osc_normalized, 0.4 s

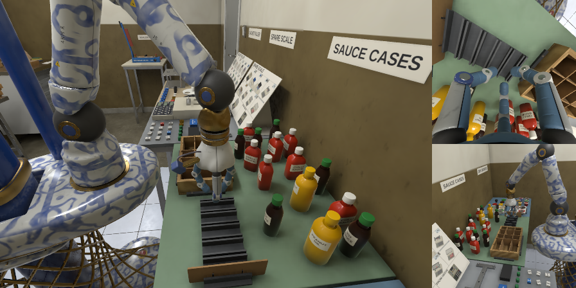R 328 -237 106, 0 0 -100, 32 95 0, 28, tips 0 -22 147, 19 11 146, -19 11 147. Base. Camera 180 -561 465, 36 77 -53, 91 -42 0

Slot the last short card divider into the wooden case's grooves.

[-0.138, -0.541, -0.023, 0.003, -0.010, 0.001, 0.61, 0.000, 0.000, 0.000, 0.000, 0.000, 0.000, 0.000, 0.000, 0.000, 0.000, 0.000, 0.000]
